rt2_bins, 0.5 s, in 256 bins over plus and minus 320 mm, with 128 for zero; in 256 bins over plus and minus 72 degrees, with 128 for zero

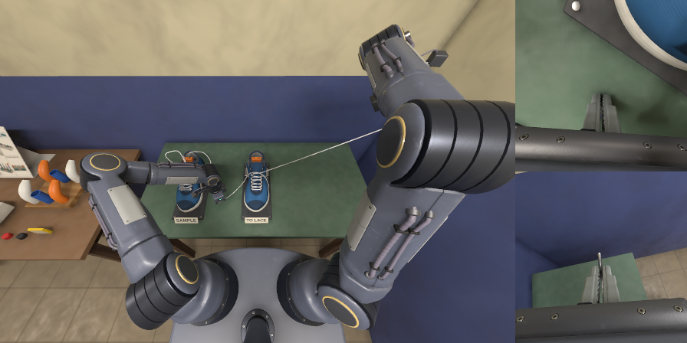R 462 -411 481, -9 -63 -77, -99 14 0, 4. L 436 190 19, -1 0 -100, 89 46 0, 3. Base. Head 0 54. Camera 47 0 802, 59 0 -81, 0 -100 0

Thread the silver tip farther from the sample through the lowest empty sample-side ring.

0 128 128 128 128 128 128 255 128 128 126 128 129 128 209 128 128 128 128 128
